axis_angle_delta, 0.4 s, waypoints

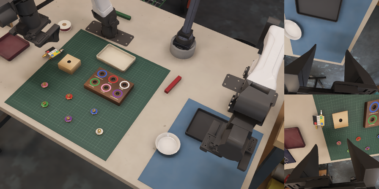R 319 -382 162, -6 3 -100, 4 100 3, 75. L 400 291 128, 4 -3 -100, 3 100 -3, 75. Camera 930 248 963, -55 -24 -80, -46 89 5

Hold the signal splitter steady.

left position: 0.0 0.0 0.0; gripper: 7.2
